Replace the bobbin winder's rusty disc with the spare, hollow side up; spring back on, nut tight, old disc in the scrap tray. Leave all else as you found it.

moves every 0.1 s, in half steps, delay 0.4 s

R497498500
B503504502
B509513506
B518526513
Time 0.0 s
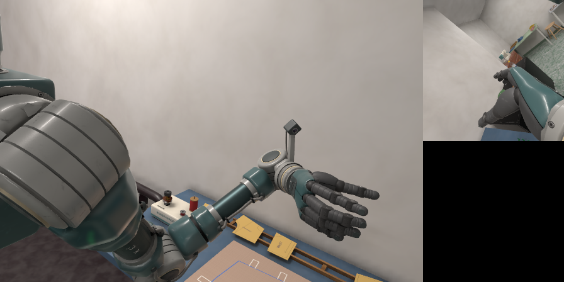C517 R564553352578494437437491423096t515488623i521606624m504606625r487607622l472604602e480601369

R491498508 B527537519
B533545523
B535549523
B533547522
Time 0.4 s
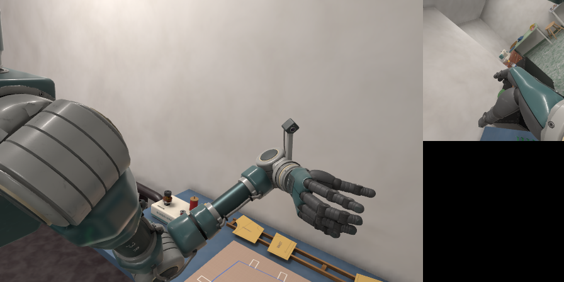C517 R563553356578494438438491422096t515488623i521606624m504606625r487607622l472604602e479601372

B529541520
B522532516
B514520510
hold
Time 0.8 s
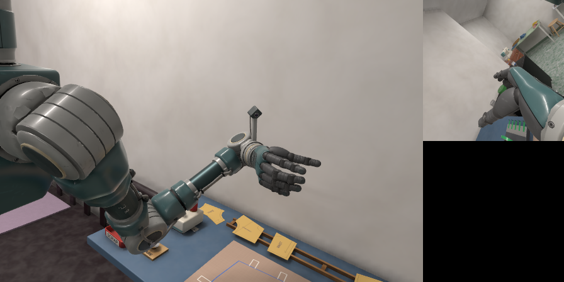C517 R550553389582494443443491418096t515488623i521606624m504606625r487607622l472604602e467601395

hold
hold
hold
hold
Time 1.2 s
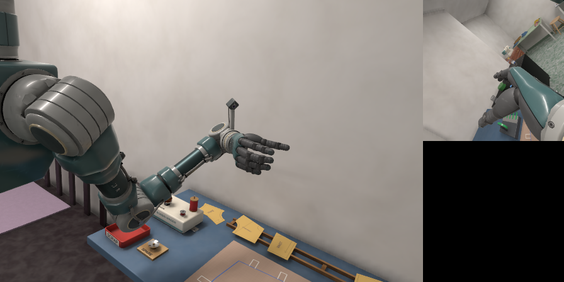C517 R541552408584494447446491416096t515488623i521606624m504606625r487607622l472604602e457601413

hold
hold
hold
hold
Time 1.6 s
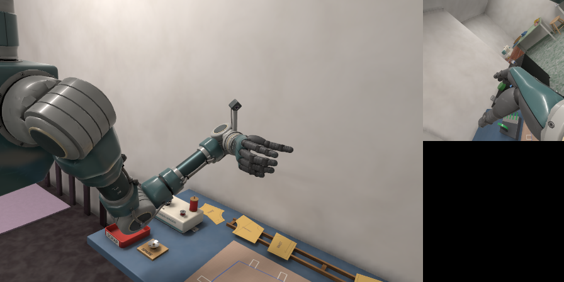C517 R543553405584494447446491416096t515488623i521606624m504606625r487607622l472604602e458601413

hold
hold
hold
Ri501500500r500489501l500498501
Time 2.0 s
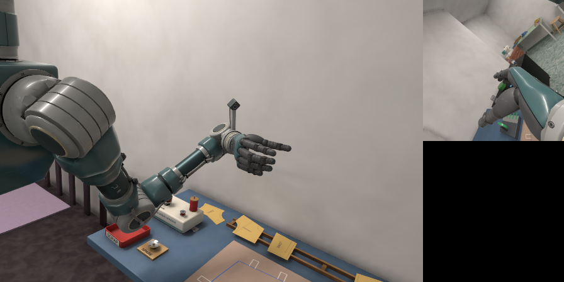C517 R543553406584494447446491416096t515488623i521606624m504606625r487607622l472604602e457601413

Ri502500500m501500500r500458494l502476507
Rm502500500r502436467l506446496
Ri502500500m502500500r503448447l507438468
Rr502477454l504461454
Rr501497475l502488462
Rr500500493
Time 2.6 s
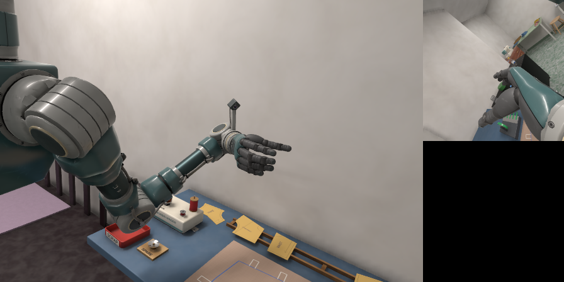C517 R543553406584494447446491416096t515488623i522605624m504606625r487591623l472598605e457601413

Rr500500498
R497496500r500500498l500500498
R497488502499498496500
R499472508496494491500
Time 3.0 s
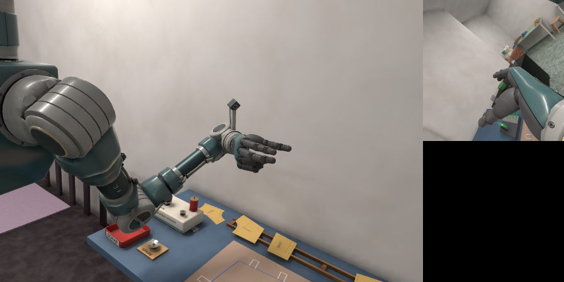C517 R543553406584494447446491416096t515488623i524605624m506606625r490541571l478538570e457601413

R500452514493490483500
R499434520491488477500
R495416528488484472500
R488398535485480464500
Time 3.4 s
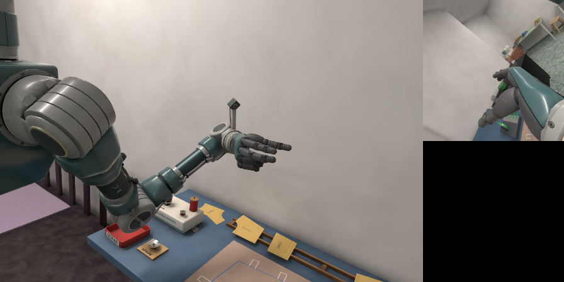C517 R543552406584494447446491416096t515488623i524605624m506606625r490540567l479539560e458601413

R478384542480478458500
R465370551477476453500
R449362560472474449500
R428358567468472444500
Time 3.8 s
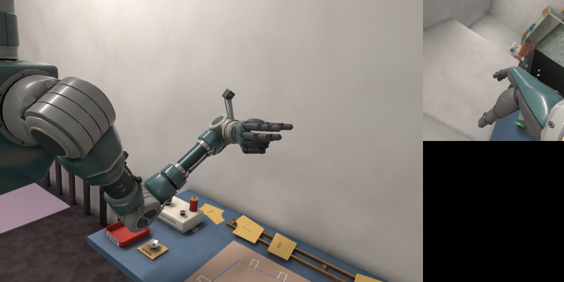C517 R543541410586480454452493413096t515488623i524605624m506606625r490540566l478539560e462600413

R404360576463472440500
R381370585457472435500
R359386595452474434500
R339408605446476433500
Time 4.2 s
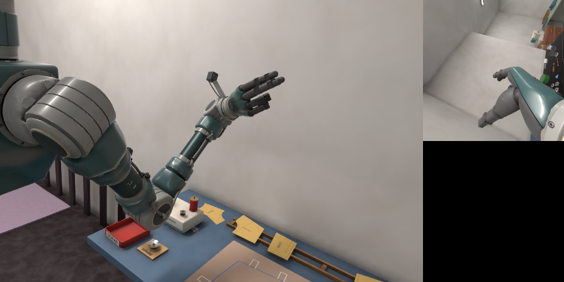C517 R537511423579444477467492406096t515488623i524605624m506606625r490540566l478539560e470598413

R332436609442478433500
R351462611437482441500
R385480612436490454500
R410494612436496464500
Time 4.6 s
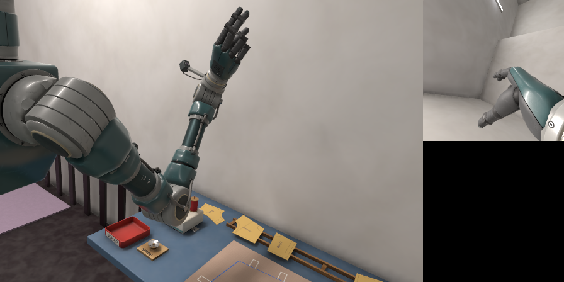C517 R517485440553416507477478405096t515488623i524605624m506606625r490540566l478539560e482594411

R423512610434502465500
R428530606433506466500
R439548601431510468500
R448568597430512466500
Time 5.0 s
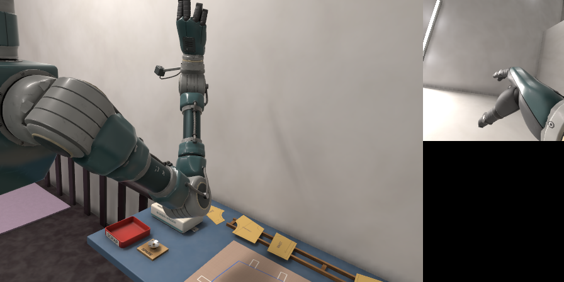C517 R482472468509416554474446420096t515488623i524605624m506606625r490540566l478539560e493587409

R451588588430512463500
R446602569433512464500e556430483
R449604550439512469500e552428483
R470596533451516478500e548428481
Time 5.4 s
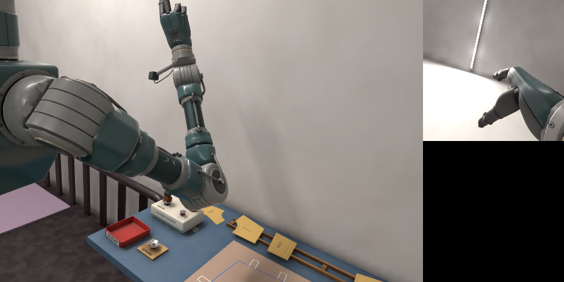C517 R467479492496450586456423453096t515488623i524605624m506606625r490540566l478539560e502579409

R497586524459522487500e546428475
R523574516468528493500e541430474
R540560509477532499500e535434473
R552546501488534504500e531440471
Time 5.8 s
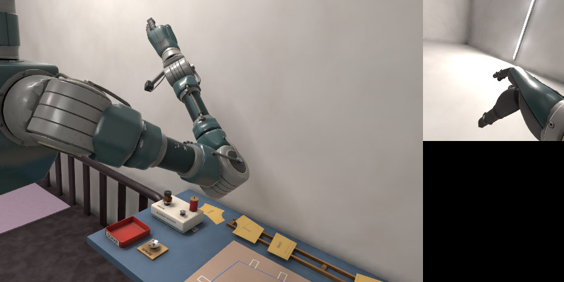C517 R457501508498495600435425495096t515488623i524605624m506606625r490540566l478539560e512566406

R559530493497532507500e527444469
R563518485504530509500e525448466
R563506478511526512500e520450466
R559498473516522513500e518460466
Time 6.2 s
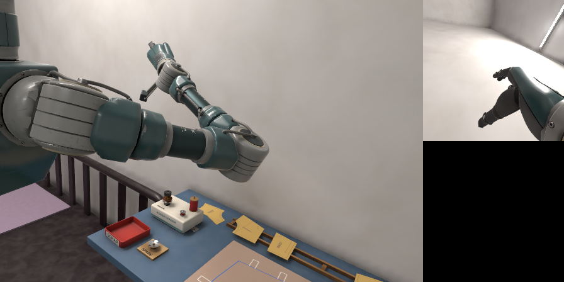C517 R460517512514517597432430522096t515488623i524605624m506606625r490540566l478539560e520553401

R552492469521518512500e514464468
R545486464524512513500e513464466
R539482461525508512500e512468468
R533482460525504512500e508474470
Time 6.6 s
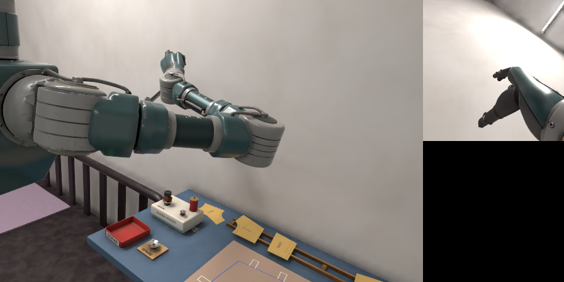C517 R476523510537518591445426537096t515488623i524605624m506606625r490540566l478539560e525542394

R527480462524500510500e508482470
R520482462523496508500e507484471
R514484464522496507500e506484474
R510486466519496506500e504486478
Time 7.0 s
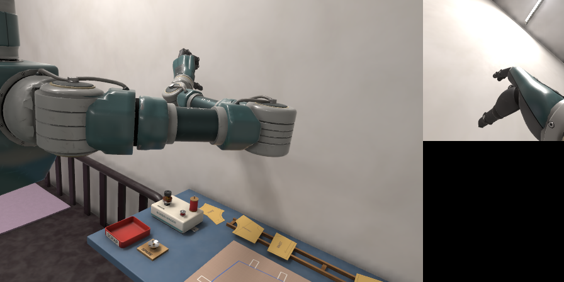C517 R487520502545507589455415529096t515488623i524605624m506606625r490540566l478539560e528534387

R507488471516494506500e503490481
R504490475513494505500e503492483
R502492482511496502500e504494485
R500494486508496501500e500496493
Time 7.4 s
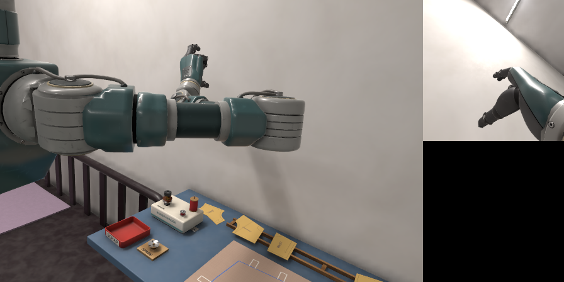C517 R492516494543494590461409513096t515488623i524605624m506606625r490540566l478539560e530530381

R497496492
hold
R496498498
hold
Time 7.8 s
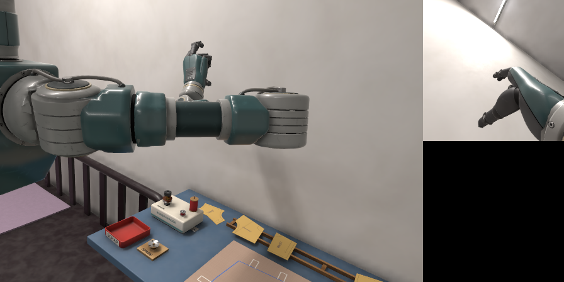C517 R494513489540486591464407502096t515488623i524605624m506606625r490540566l478539560e530528378

hold
hold
hold
R493498497
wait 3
R496502501498500501500
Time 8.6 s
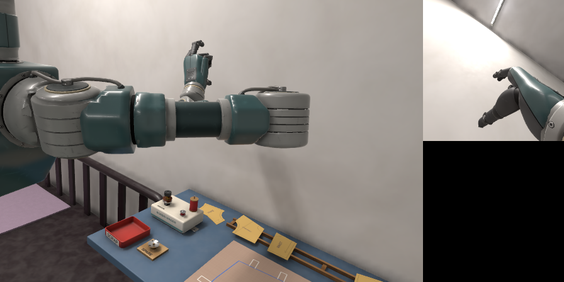C517 R494513488539485591465407500096t515488623i524605624m506606625r490540566l478539560e531528377

R495516506496502508500
R493542517490502517500
R489578527482504530500
R486614532473508541500
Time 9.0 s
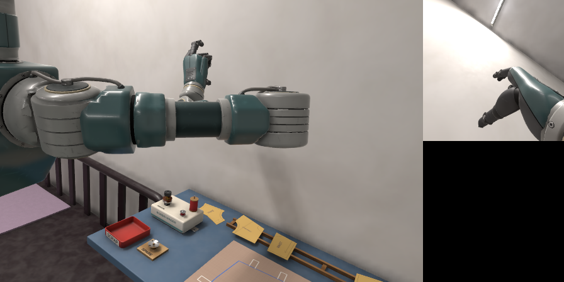C517 R494513488539485591465406500096t515488623i524605624m506606625r490540566l478539560e531528377

R477650530463510548500
R466676521456514552500
R453694506449516553500
R439700486444518549500
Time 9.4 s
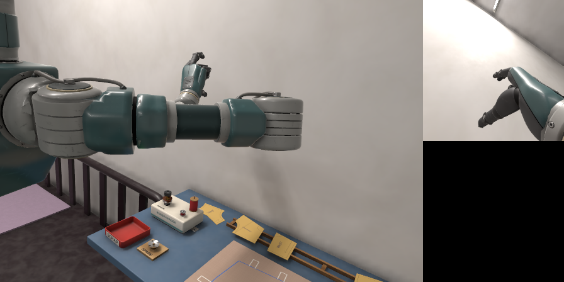C517 R493526492542501591480402510096t515488623i524605624m506606625r490540566l478539560e530531382

R429690469442518543500
R428668455445514536500
R432634452453510530500e466558521
R448594456465508520500e473542514
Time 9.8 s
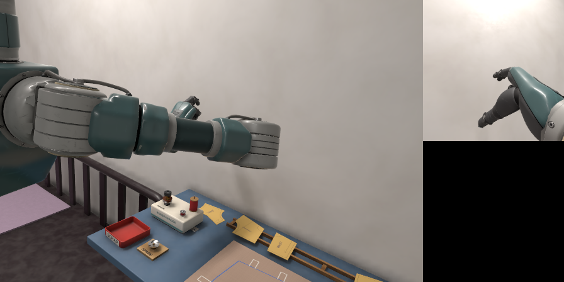C517 R486565496542546578519411542096t515488623i524605624m506606625r490540566l478539560e525546394

R466552472478504510500
R485520489
R496502498
hold
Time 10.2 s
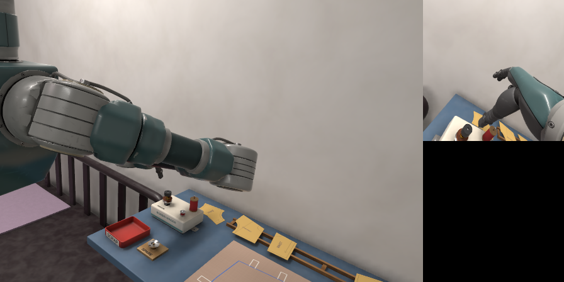C517 R473597487533577554542437565096t515488623i524605624m506606625r490540566l478539560e517563401

hold
R504506502487500509500t500503501i500494501m500497500
R511514505475500517500t500508501i500489501m500492500
R515520507469500519500t500512501i500486501m500488500
R515526507469500519500t500511501i500488500m500488500
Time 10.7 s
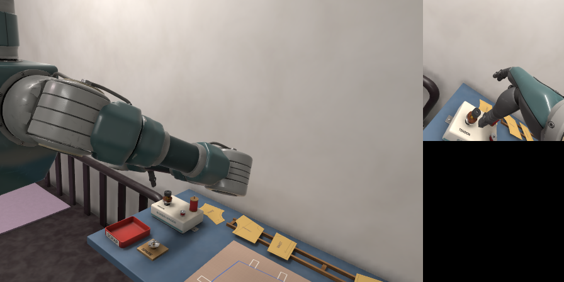C517 R469605483530584545546446570096t515488623i524605624m506606625r490540566l478539560e514567402

R512528506470500521500t500511500i500489500m500488500e507482500
R509528506470502521500t500512500i500489500m500488500
R506524505469500519500t500511500i500489500m500488500
R503520505469500519500t500511500i500489500m500488500
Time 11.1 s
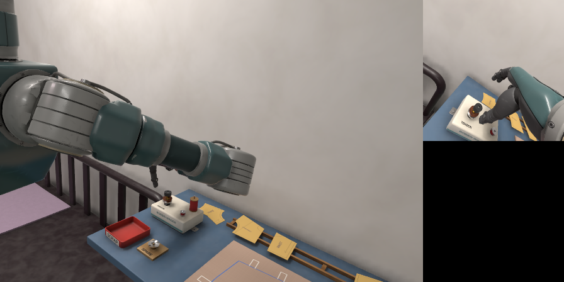C517 R471608484522592533551461577086t515495624i524594626m506599625r490540566l478539560e516565401

R501516504479500515500t500510500i500495500m500489500
R498514501489500508500t500509500i500496500m500495500
R498508497495500503500t500503500m500496500
R496502498t500499500m500499500
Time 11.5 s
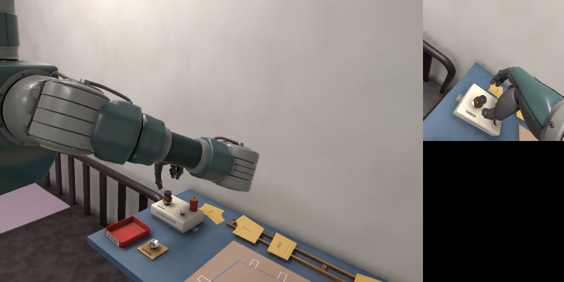C517 R473614484508599511555487583058t515509625i524580626m506584625r490540566l478539560e517562402

Rt500505499i500496499m500495499r500500499l501500499
Rt500502500i500499500m500499500r500500501l501500500
Rt500506499i500497499m500498499r500500499l500500499
Rt500499500i500502500m500502500r500500501l500499500
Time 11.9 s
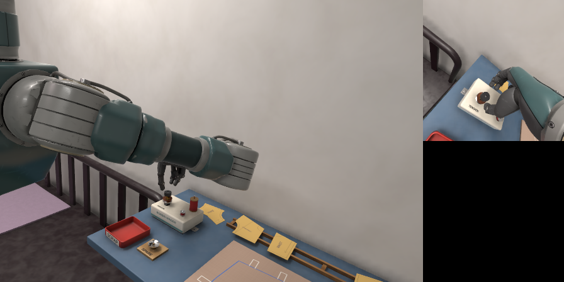C517 R473617485500600500555500583040t515519625i524574626m506574625r490540566l478539560e516562403

R497502500i500501500l500499500
R497516500l501500500
R498534501l500501500
R500538500
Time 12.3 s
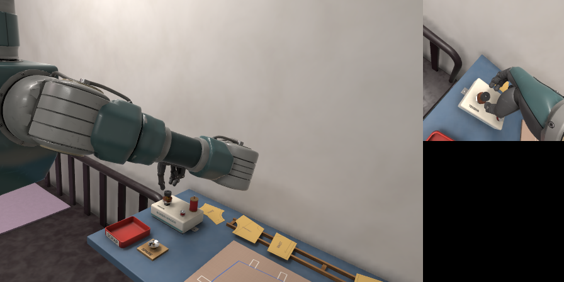C517 R473617485500600500555500583034t515523624i524571625m506571625r490540566l479539559e516562403

R499530498
R499516498
hold
R496500498
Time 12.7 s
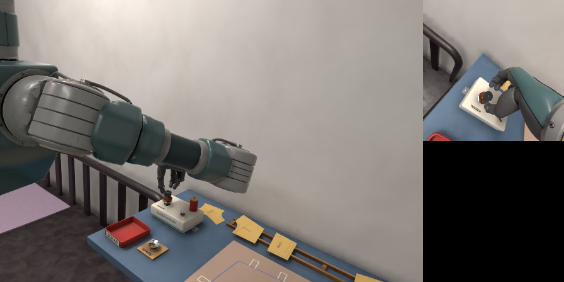C517 R473622485500600500555500583037t515521624i524573625m506573625r490540566l479539559e516564403

hold
Rt500503500i500498500m500498500
R497498500t500505500i500496500m500496500
R500498500i500496500
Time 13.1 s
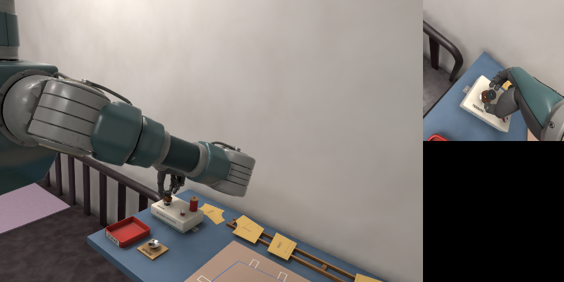C517 R474625485500600500555500583037t515521624i524573625m506573625r490540566l478539560e515566402

Rt500504500i500496500m500496500
Rt500504500i500496500m500496500
Ri500496500m500496500
Rt500504500i500496500m500496500
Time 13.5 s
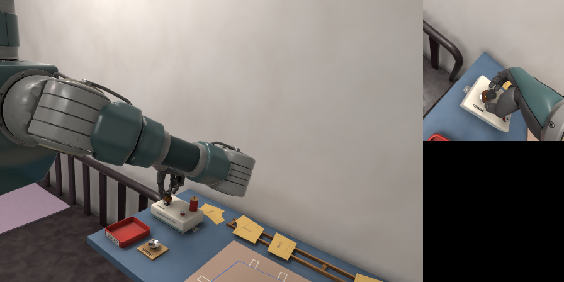C517 R473625485500600500555500583031t515524624i524570625m506570625r490540566l478539560e515566402

Rt500499500i500495500m500496500
Ri500495500m500496500
Ri499500500m500496500
Ri500501500m500496500
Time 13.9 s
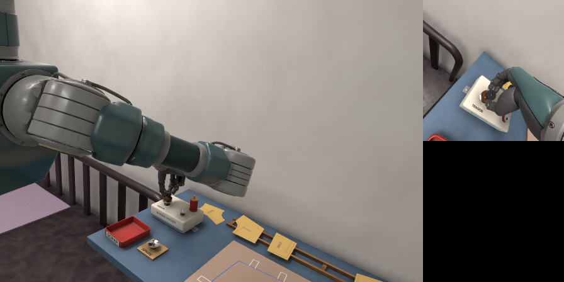C517 R474625485500600500555500583023t515527624i524565625m506566625r490540566l478539560e515566402

Rt500502500i500498500m501500500
Rt501510498i499493498m500497498r500500498l501500499
Rt501514497i499491498m500495498r500500497l501500497
Rt501511497i499493498
Rt501512497i499492498m500494498r500500497
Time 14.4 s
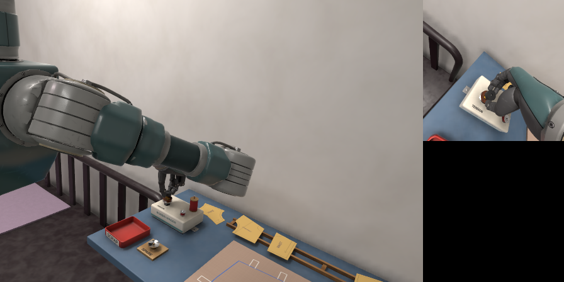C517 R474625485500600500555500583022t515526624i524564626m506561625r490540566l478539560e515566402

Rt502514496i498491497m500493497r500500497l501500498
Rl501500498
Rr500500497l500500498
R496498498500498500500m499494497r500500497l500500498
R497498500502490499500e506490498
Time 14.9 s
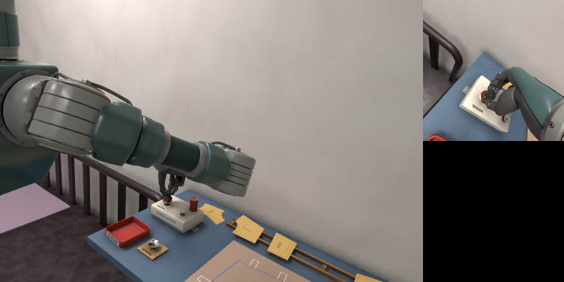C517 R474625485500600500555500583018t515529624i524562626m506561625r490540563l479539557e515566402

R497498500500478497500t502515496m499493497r500501497l500501498
R497498500499464498500t502516495i499490497l500501498
R497498500500448500500t501514496i499491497m500495498
R497498500500428500500r500501499l500501499
R497500500498416501500e528456473
